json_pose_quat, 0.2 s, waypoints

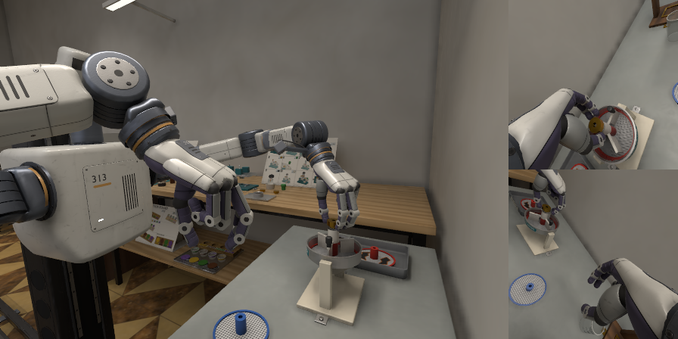R 511 -177 252, 0 0 -100, 96 26 0, 39, tips 15 20 124, 24 74 125, 6 74 125, -10 40 66, -22 39 59. L 654 113 183, 0 0 -100, -73 68 0, 32, tips 16 -23 124, 24 -69 125, 6 -70 125, -10 -42 58, -22 -41 53. Base. Camera 686 -458 393, -36 92 -15, 93 35 -4
{"right": {"position": [0.511, -0.177, 0.252], "rotation": [0.000, -0.607, -0.795, 0.000], "gripper": 0.039, "thumb": [0.015, 0.020, 0.124], "index": [0.024, 0.074, 0.125], "middle": [0.006, 0.074, 0.125], "ring": [-0.010, 0.040, 0.066], "little": [-0.022, 0.039, 0.059]}, "left": {"position": [0.654, 0.113, 0.183], "rotation": [0.001, -0.398, 0.917, -0.001], "gripper": 0.032, "thumb": [0.016, -0.023, 0.124], "index": [0.024, -0.069, 0.125], "middle": [0.006, -0.070, 0.125], "ring": [-0.010, -0.042, 0.058], "little": [-0.022, -0.041, 0.053]}, "base": [0.000, 0.000, 0.000]}

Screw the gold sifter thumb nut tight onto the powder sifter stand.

{"right": {"position": [0.512, -0.177, 0.251], "gripper": 0.038, "ring": [-0.010, 0.040, 0.065], "little": [-0.021, 0.039, 0.058]}, "left": {"position": [0.654, 0.112, 0.183], "rotation": [0.001, -0.584, 0.812, -0.003], "thumb": [0.015, -0.023, 0.124], "index": [0.024, -0.070, 0.125], "ring": [-0.010, -0.041, 0.063], "little": [-0.022, -0.040, 0.057]}}
